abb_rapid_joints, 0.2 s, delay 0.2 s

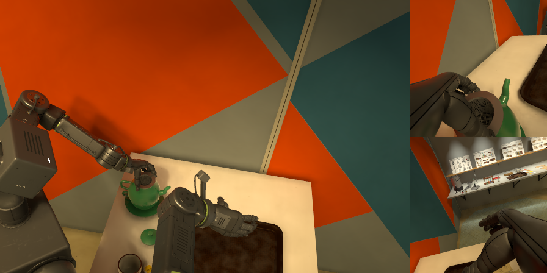R joints -19 129 43 127 -109 69 -23, 516 -225 1241, 69 40 -60, 43 -90 -9, 81, tips 13 -10 103, 18 89 104, 3 90 105, -11 90 102, -24 88 86. L joints 77 66 -109 114 23 -42 112, 516 240 856, 16 -38 -91, -94 -34 -2, 75, tips 12 8 104, 18 -80 106, 3 -80 106, -10 -76 102, -23 -76 91. Torso joints 724. Base. Camera 23 -654 2092, 46 56 -69, 83 -55 11
T_ROB_R: MoveAbsJ [-19.1,128.8,42.8,127.5,-109.1,68.7,-22.6], vmax, fine, tool0;
T_ROB_R: g_MoveTo 80.6;
T_ROB_R: Set_thumb [12.5,-10.3,103.3];
T_ROB_R: Set_index [17.8,89.0,104.3];
T_ROB_R: Set_middle [3.3,89.6,105.3];
T_ROB_R: Set_ring [-10.6,89.9,102.2];
T_ROB_R: Set_little [-23.7,87.8,85.8];
T_ROB_L: MoveAbsJ [77.3,65.6,-108.5,114.5,23.0,-42.3,111.9], vmax, fine, tool0;
T_ROB_L: g_MoveTo 75.4;
T_ROB_L: Set_thumb [12.1,8.3,103.9];
T_ROB_L: Set_index [18.0,-79.9,105.5];
T_ROB_L: Set_middle [3.4,-79.5,105.5];
T_ROB_L: Set_ring [-10.4,-75.8,101.9];
T_ROB_L: Set_little [-23.2,-75.7,91.5];
Set_torso [723.6];
Set_base [0.0,0.0,0.0];

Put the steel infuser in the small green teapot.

T_ROB_L: MoveAbsJ [77.0,65.5,-108.5,114.4,22.8,-42.3,112.1], vmax, fine, tool0;
T_ROB_L: g_MoveTo 80.6;
T_ROB_L: Set_thumb [12.0,10.4,102.9];
T_ROB_L: Set_index [18.0,-85.6,104.8];
T_ROB_L: Set_middle [3.4,-85.9,105.5];
T_ROB_L: Set_ring [-10.4,-80.8,101.8];
T_ROB_L: Set_little [-23.1,-80.0,89.7];
